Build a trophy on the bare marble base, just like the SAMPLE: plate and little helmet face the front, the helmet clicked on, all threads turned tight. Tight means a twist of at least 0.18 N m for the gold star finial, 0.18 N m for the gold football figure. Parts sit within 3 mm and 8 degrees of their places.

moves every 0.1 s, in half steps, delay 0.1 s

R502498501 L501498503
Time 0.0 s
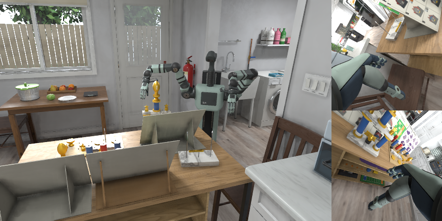C520 R456629693500600500475500403080t513490603i518589604m503590605r489590602e520573732 L614633619501600500525500597081t513510603i518411604m503411605r489410602e674578686

R501496503 L501496503
R501490503e499492497 L502490501e499492497
R501480503e501482498 L504482501e499484497
R504472501e501472498 L504474501e501474498
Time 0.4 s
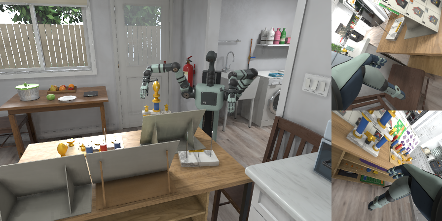C520 R456627693500600500475500403080t513490603i518589604m503590605r489590602e520572732 L614632619501600500525500597081t513510603i518411604m503411605r489410602e674578686

R504464501e501466498 L503466503e499466497
R502456501e499460497 L501456503e498460499
R501448503e500458500 L501450503e496456501
R501446503e499456504 L502446501e496456501
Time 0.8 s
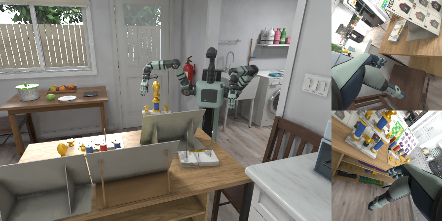C520 R456619693500600500475500403080t513490603i518589604m503590605r489590602e520565732 L614624619501600500525500597081t513510603i518411604m503411605r489410602e674571686

R501450503e499458502 L502450501e498456499
R502452501e498458499 L502452501e498456499
R504456501e499458497 L501456503e498458499
R504458501e501458496 L501460503e499458497
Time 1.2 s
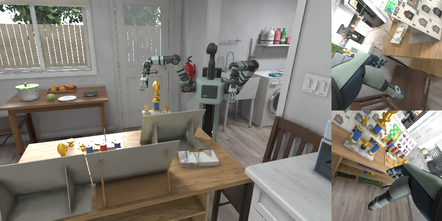C520 R456609693500600500475500403080t513490603i518589604m503590605r489590602e520556733 L614614619501600500525500597081t513510603i518411604m503411605r489410602e674561687

R501458503e499458497 L503460503e499458497
R501454503e499458497 L504456501e499458497
R502452501e500458500 L504452501e498458499
R504454501e501458498 L501454503e498458499
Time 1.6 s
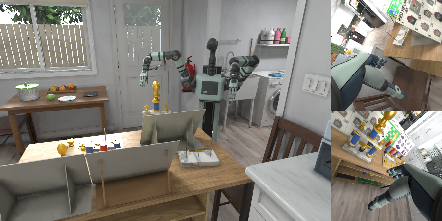C520 R456600693500600500475500403080t513490603i518589604m503590605r489590602e520547733 L614605619501600500525500597081t513510603i518411604m503411605r489410602e674552687

R504458501e499458497 L501458503e499460497
R501456503e499458497 L501456503e499458497
R501456503e499458497 L504458501e499458497
R501454503e499458497 L504456501e498456499
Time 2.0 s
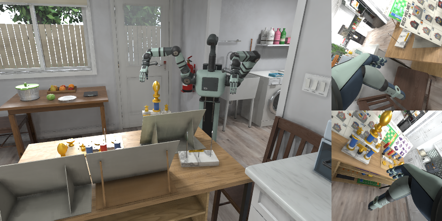C520 R456591693500600500475500403080t513490603i518589604m503590605r489590602e520538733 L614596619501600500525500597081t513510603i518411604m503411605r489410602e674543687

R504456501e501458498 L502458501e499458497
R504456501e501458498 L501456503e499458497
R504458501e499458497 L501458503e499460497
R501456503e499458497 L503456503e499458497
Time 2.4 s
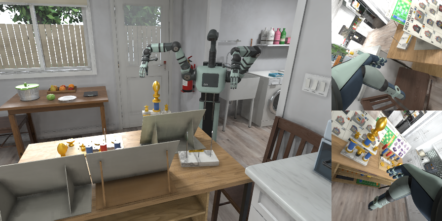C520 R456582693500600500475500403080t513490603i518589604m503590605r489590602e520529733 L614587619501600500525500597081t513510603i518411604m503411605r489410602e674534687

R501454503e498458499 L504454501e498456499
R501454503e498458499 L504454501e498458499
R503456503e501460498 L501458503e499460497
R504458501e501460498 L501458503e499460497
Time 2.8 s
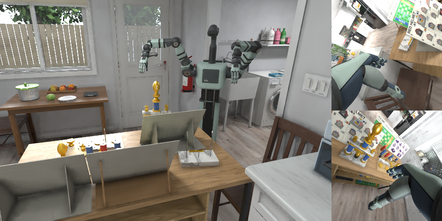C520 R456573693500600500475500403080t513490603i518589604m503590605r489590602e520520733 L614577619501600500525500597081t513510603i518411604m503411605r489410602e674525687

R504458501e499460497 L502460501e499460497
R504458501e499460497 L504458501e499460497
R501458503e499460497 L503458503e499460497
R501460503e499460497 L503460503e499460497
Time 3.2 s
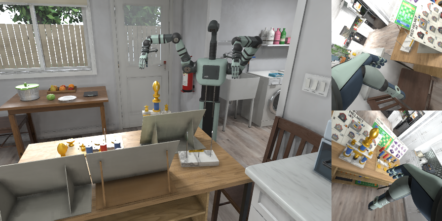C520 R456564693500600500475500403080t513490603i518589604m503590605r489590602e520511733 L614569619501600500525500597081t513510603i518411604m503411605r489410602e674516687

R501464503e500460494 L501466503e499460496
R503472503e499464491 L502472501e500466494
R504480501e500478494 L504482501e499478496
L504492501
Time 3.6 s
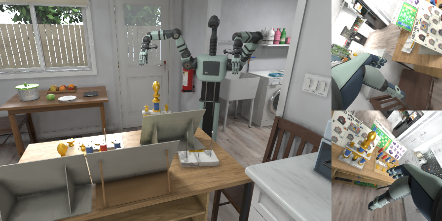C520 R456558693500600500475500403080t513490603i518589604m503590605r489590602e520502732 L614562619501600500525500597081t513510603i518411604m503411605r489410602e674508686

hold
L501496503
hold
hold
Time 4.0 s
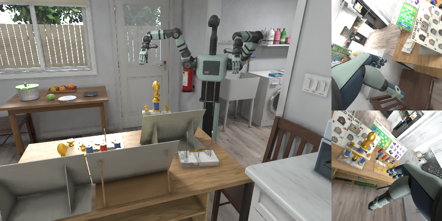C520 R456557693500600500475500403080t513490603i518589604m503590605r489590602e520501732 L614562619501600500525499597081t513510603i518411604m503411605r489410602e674507686

R501496503
Rm500497500
Ri498500500m500480498r500487501
Ri496500500m501457483r500463494
Ri495500500m502452463r502447471
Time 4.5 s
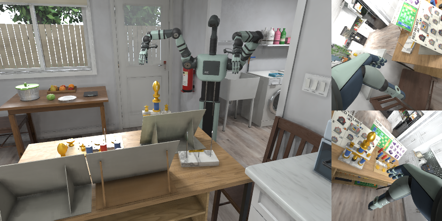C520 R456557693500600500475500403080t513490603i517589604m503578605r489583603e520501732 L614562619501600500525500597081t513510603i518411604m503411605r489410602e674507686

Rm501468462r502457456
Rm501488475r502481462
Rr501496481
Rm500499495r500499494
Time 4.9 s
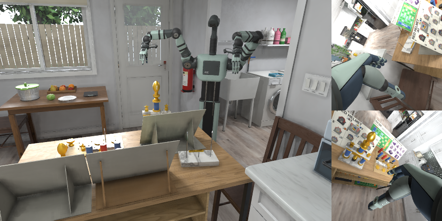C520 R456557693500600500475500403060t513490603i513587604m505537566r491534561e520501732 L614562619501600500525500597081t513510603i518411604m503411605r489410602e674507686

R504500501t500501500i500499500r500499496 L505500504
R509518490498512499500t500504501i500495501 L527516521500506500500
R516542476494528500500t500505501i500495501 L553536544500514500500
R521564473492536499500t500506501 L572548556499518502500
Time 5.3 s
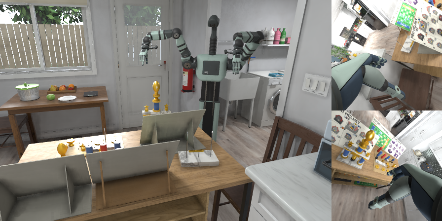C520 R456560692501600499470499405055t513492604i513582606m505537562r491533556e521501730 L617564622501600500528499596081t513510603i518411604m503411605r489410602e677508687

R522576478492536499500t500511502i500496501r500500499 L579550561499520502500
R516584484492536499500t500501500i500506498 L575550561500520500500e601566517
R509588486492538499500t500501500i500503499 L569550562501520498500e600590509
R507588485494538500500t500508501i500496501 L569550560501520498500e593600517
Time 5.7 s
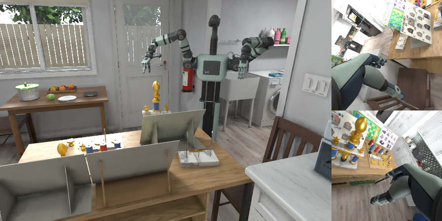C520 R460577686501600492446494416046t513499605i513579607m505536562r491533555e528504719 L633575634500600500541500591081t513510603i518411604m503411605r489410602e698517692

R507588483494536498500t500499500i500505499r500500501 L570550558501518498500e585602529
R509586486492536499500i500504498 L571548560500518500500e575612536
R509584490492536499500t500506500i500498500r500501500 L571548560500518500500e564626537
R508568494494528500500t501522500i501480502m500500497r500500498 L556538549500516500500
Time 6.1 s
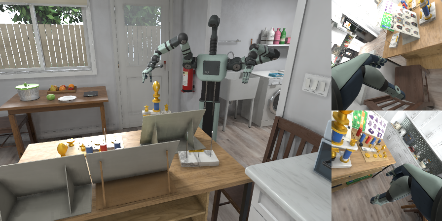C520 R461596682499599487425491434047t513499605i513580606m505536562r491533556e532511707 L648585646500600499553501584081t513510603i518411604m503411605r489410602e717540697

R503546497496520499500t502535497i502469499 L538526533503510499500
R499534497496514499500t499491498i499513497m500500501r500500501 L526518525501508498500
R499532497496512499500t499480499i499520497 L522516524501506498500
R501530498496512501500t499503500i499499498 L522516524500506500500
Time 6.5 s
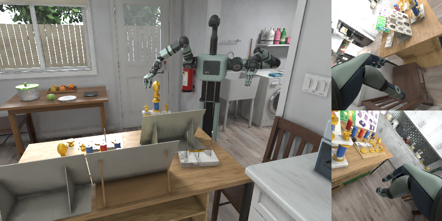C520 R462606681498599484417490446021t513516605i514563608m505536561r491534555e533517700 L656591653500600499560500580081t513510603i518411604m503411605r489410602e724558704

R503534499497516501500t500513499i500488498e504516487 L529518526500508500500e511536533
R506556495496524499500t500514499i500487498e516548461 L549530538501512498500e515546566
R507576492492532498500t500499499i500502498e526574445 L570546558501516498500e516558602
R507588490492536499500t500492499i500508499 L580552565501518498500e511560623
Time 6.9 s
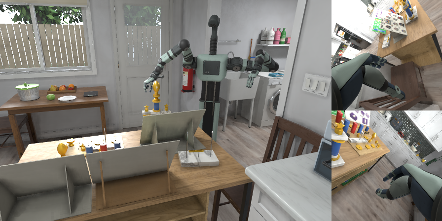C520 R463616679496598482409489459015t513520605i513559606m505536562r491534556e534523696 L663596659500600500566500575081t513510603i518411604m503410605r489410602e726567711

R507580492492534499500t500489500i500511500 L576550564500518500500e500538626
R503548497t500488500i500512500 L569548562500520500500e491514621
R498516499498506499500t500488500i500512500 L569548562501520498500e484494617
Rt500488500i500511500 L569546562501520498500e479472607
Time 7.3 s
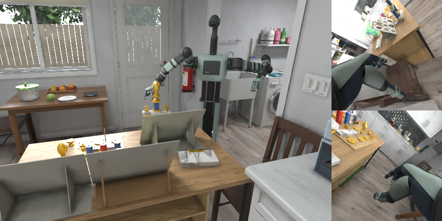C520 R464629677493597479403488477033t513508605i513571606m505536562r491534556e539537687 L680607671500600500575500566081t513510603i518411604m503410605r489410602e726577738

L562542557501518498500e479456588
L537526535e487468548
L513510512e496490513
L500500500e503498497
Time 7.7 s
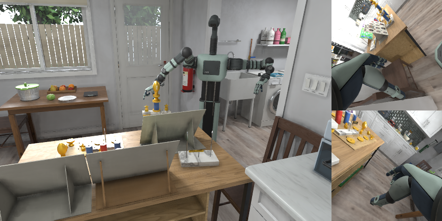C520 R464629678493597479403488477048t513498605i513581606m505536562r491534556e539537687 L690614681500600500581500558081t513510603i518411604m503410605r489410602e723570756

hold
R499500504
hold
R498498508 L498498506
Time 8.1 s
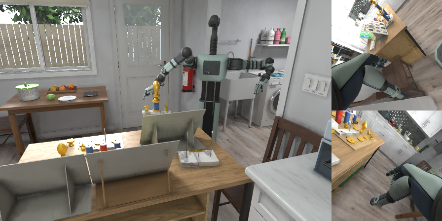C520 R464629677493598479403488477048t513498605i513581606m505536562r491534556e539537687 L690614680501600500581500558081t513510603i518411604m503410605r489410602e723570756

R498498508 L498496506
hold
hold
hold
B500499501
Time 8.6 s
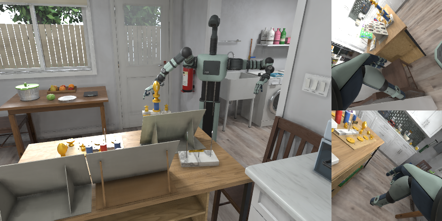C520 R463629678493597479403488477048t513498605i513581606m505536562r491534556e538537687 L690614681501600500581500558081t513510603i518411604m503410605r489410602e722570756

B501495504
B502487510
B504479517
B505472524
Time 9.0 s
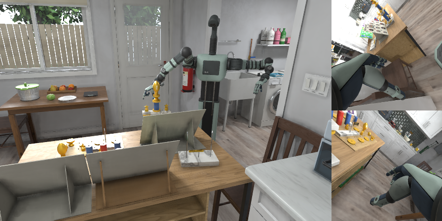C520 R462628675493597479404488475048t513498605i513581606m505536562r491534556e537537686 L689614682500600500580500560081t513510603i518411604m503410605r489410602e720570758

B506465529
B508458534
B510452539
B511446545
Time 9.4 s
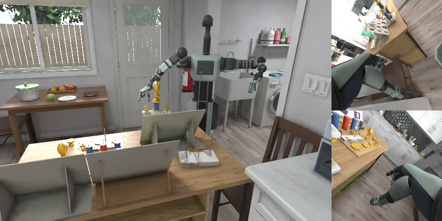C520 R454629664496597478406488467048t513498605i513581606m505536562r491534556e528537682 L679614691501600500575500567081t513510603i518411604m503410605r489410602e706570768

L497500501 B511441549
B513437552
B514434555
B515431557
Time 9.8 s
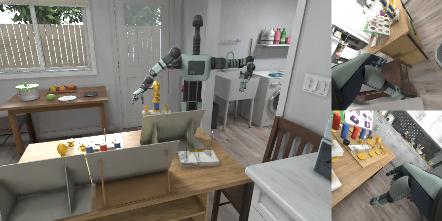C520 R444629643499597478412488453048t513498605i513581606m505536562r491534556e515537672 L662614703501600500564500577081t513510603i518411604m503410605r489410602e679570782

B515429559
B515428560
B515427561
B516427561
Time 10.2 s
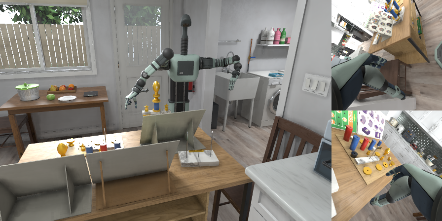C520 R435629617503597478422488439048t513498605i513581606m505536562r491534556e502537659 L641614714501600500550500587081t513510603i518411604m503410605r489410602e644570794

B516429559
B515431557
B514433555
B513437552
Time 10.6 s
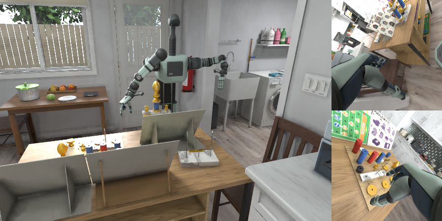C520 R432629590507597479433489426048t513498605i513581606m505536562r491534556e490537642 L617614720501600500534500594081t513510603i518411604m503410605r489410602e606570800

B512441549
B510447545
B509453540
B508459534
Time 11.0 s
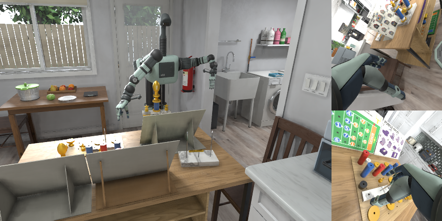C520 R432629568510598480444489418048t513498605i513581606m505536562r491534556e482537627 L598614723501600500521499598081t513510603i518411604m503410605r489410602e574570801

B507465529
B505472523
B503479517
B502487510
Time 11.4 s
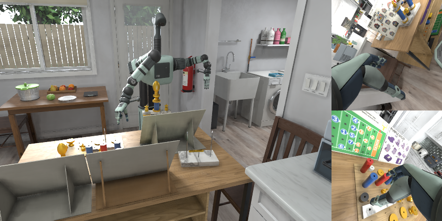C520 R434629555511598481451489414048t513498605i513581606m505536562r491534556e479537617 L587614723501600501513499599081t513510603i518411604m503410605r489410602e555570798

hold
hold
hold
R472498523497514497500
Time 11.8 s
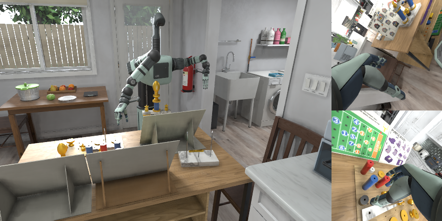C520 R434629554511597481452489413048t513498605i513581606m505536562r491534556e478537615 L585614723501600500512500599081t513510603i518411604m503410605r489410602e551570798

R439502541494530492500
R424508549492536491500
R426514548492536491500
R430522547492538491500
